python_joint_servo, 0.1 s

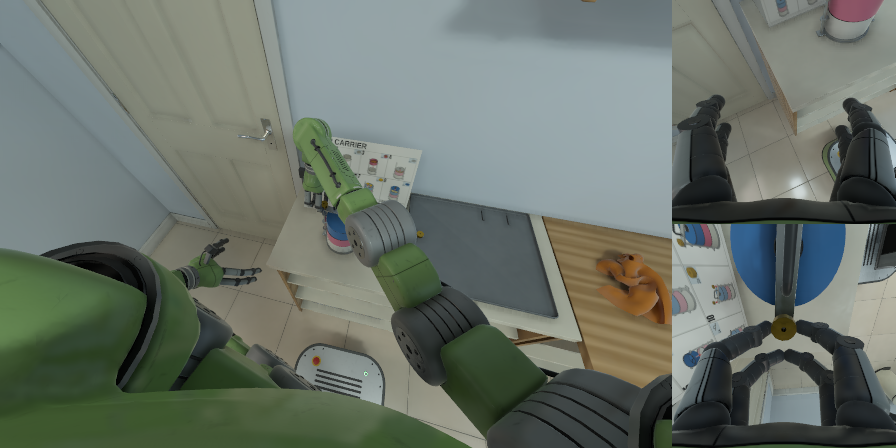R joints -38 51 35 11 41 -120 -96, 562 176 189, -1 0 -100, -99 10 1, 22, tips 18 -19 146, 18 19 146, -18 6 143, -18 -7 143. L joints 73 -61 80 80 89 -121 36, 329 376 133, 69 -24 -68, -44 -89 -13, 126, tips 18 74 147, 18 -74 147, -18 -74 147, -18 74 147. Torso joints 757. Base. Camera 102 17 772, 55 12 -83, 21 -98 0
right.servo_j([-0.658, 0.891, 0.607, 0.195, 0.717, -2.093, -1.669])
right.gripper.move(0.022)
right.move_thumb(0.018, -0.019, 0.146)
right.move_index(0.018, 0.019, 0.146)
right.move_middle(-0.018, 0.006, 0.143)
right.move_ring(-0.018, -0.007, 0.143)
left.servo_j([1.266, -1.063, 1.398, 1.393, 1.549, -2.105, 0.636])
left.gripper.move(0.126)
left.move_thumb(0.018, 0.074, 0.147)
left.move_index(0.018, -0.074, 0.147)
left.move_middle(-0.018, -0.074, 0.147)
left.move_ring(-0.018, 0.074, 0.147)
torso.move(0.757)
base.move(0.000, 0.000, 0.000)

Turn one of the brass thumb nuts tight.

right.servo_j([-0.647, 0.933, 0.612, 0.103, 0.669, -2.014, -1.227])
right.gripper.move(0.008)
right.move_thumb(0.018, -0.012, 0.144)
right.move_index(0.018, 0.006, 0.142)
right.move_middle(-0.018, 0.004, 0.143)
right.move_ring(-0.018, -0.005, 0.143)
